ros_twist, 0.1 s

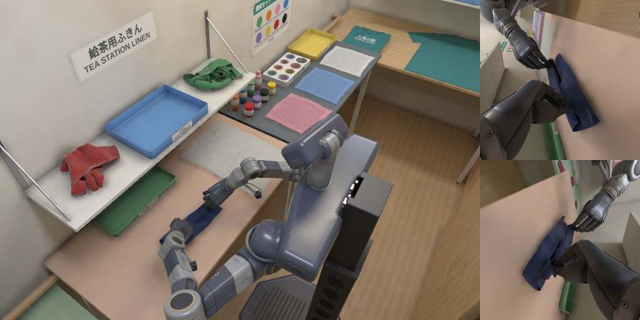R 445 -7 67, 60 -5 -80, 8 100 -1, 0, tips 16 47 124, 21 60 126, 5 56 126, -13 50 122, -27 52 109. L 466 199 67, 61 -5 -79, 8 100 0, 0, tips 15 -48 123, 21 -63 126, 3 -61 126, -12 -55 122, -27 -57 109. Base. Camera -138 729 1279, 36 -59 -72, -85 -52 0

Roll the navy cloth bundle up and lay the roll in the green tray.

right_twist: {linear: {x: -0.020, y: 0.005, z: -0.004}, angular: {x: 0.00, y: 0.00, z: 0.00}}
right_gripper: {position: 0.000}
right_thumb: {thumb_x: 0.000, thumb_y: 0.000, thumb_z: 0.000}
right_index: {index_x: 0.000, index_y: 0.000, index_z: 0.000}
right_middle: {middle_x: 0.000, middle_y: 0.000, middle_z: 0.000}
right_ring: {ring_x: 0.000, ring_y: 0.000, ring_z: 0.000}
right_little: {little_x: 0.000, little_y: 0.000, little_z: 0.000}
left_twist: {linear: {x: -0.015, y: 0.006, z: -0.006}, angular: {x: 0.00, y: 0.00, z: 0.00}}
left_gripper: {position: 0.000}
left_thumb: {thumb_x: 0.000, thumb_y: 0.000, thumb_z: 0.000}
left_index: {index_x: 0.000, index_y: 0.000, index_z: 0.000}
left_middle: {middle_x: 0.000, middle_y: 0.000, middle_z: 0.000}
left_ring: {ring_x: 0.000, ring_y: 0.000, ring_z: 0.000}
left_little: {little_x: 0.000, little_y: 0.000, little_z: 0.000}
cmd_vel: {linear: {x: 0.000, y: 0.000}, angular: {z: 0.00}}
